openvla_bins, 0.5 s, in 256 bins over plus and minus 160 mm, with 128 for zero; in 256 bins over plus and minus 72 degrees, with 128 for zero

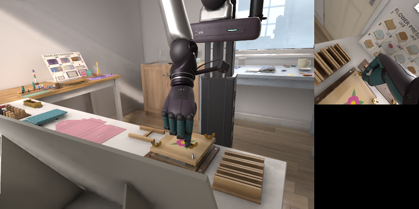R 74 91 484, 6 95 32, -23 32 -92, 0, tips 15 37 124, 17 51 126, 7 44 67, -10 42 59, -22 41 54. Base. Camera 331, -6 -95 -31

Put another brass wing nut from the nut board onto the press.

130 142 131 128 129 128 0 128 128 128 128 128 128 128 128 128 128 128 128 128 128 128 128 128 128
